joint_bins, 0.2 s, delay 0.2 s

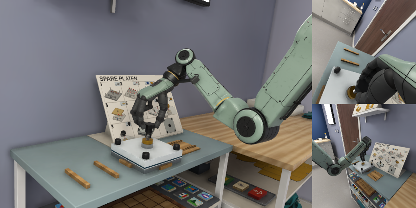R joints 3 20 103 39 -106 -57, 587 102 130, 1 3 -100, 33 94 3, 34, tips 19 29 148, 31 82 150, 8 82 149, -13 52 67. Torso joints 674. Base. Camera -92 691 377, 73 -66 -19, -65 -75 9

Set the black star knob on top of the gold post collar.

128 126 126 128 131 126 44 128 128 128 128 128 128 128 128 128 128 128 128 128 128 128 128
